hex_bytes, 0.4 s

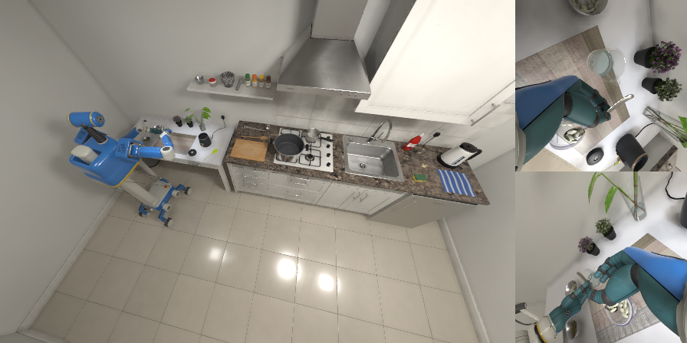R -1037 1319 1359, -84 28 47, 54 50 67, 26, tips 15 26 125, 24 67 126, 6 68 125. L -1118 1409 1449, 97 12 19, 16 -96 -24, 0, tips 16 -40 124, 24 -53 125, 8 -53 126. Base. Camera 1569, -2 85 53, 100 2 0

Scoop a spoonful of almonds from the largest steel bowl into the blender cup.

800800800800800800B918008008008008008008008008007559017CB8DC8E3B5EFFF8008008008007FF7FE800800800800800800
